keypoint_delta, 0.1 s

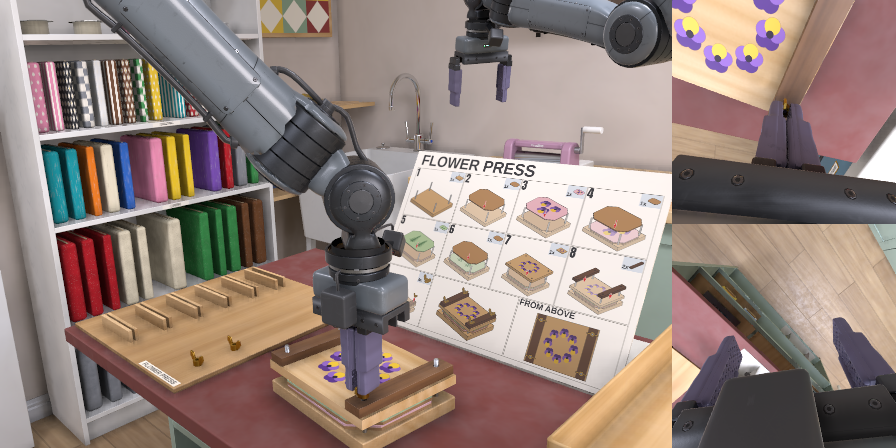R 291 87 1292, -1 99 16, 97 -3 24, 94. L 15 340 610, 0 100 0, 76 0 -65, 6. Base. Camera 1286, -1 26 97, 100 4 0

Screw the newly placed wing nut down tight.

R500500500 L500500500525500474476500528 B500500500
